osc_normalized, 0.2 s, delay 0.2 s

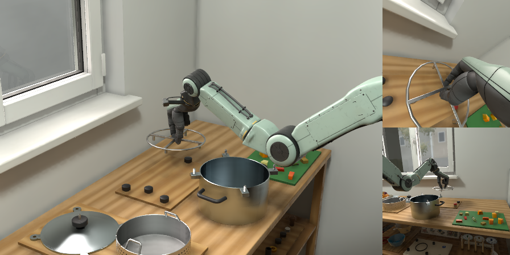R 812 82 946, 1 0 -100, 92 -38 1, 4, tips 20 40 148, 21 72 149, 8 54 76, -14 52 67. Base. Camera -448 1210 1662, 67 -64 -37, -68 -73 2

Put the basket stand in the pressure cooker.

[-0.279, -0.016, 0.034, -0.010, -0.001, 0.082, 1.00, 0.000, 0.008, -0.001, 0.000, 0.000, 0.000, 0.000, 0.000, 0.000, 0.000, 0.000, 0.000, 0.000, 0.000, 0.000]
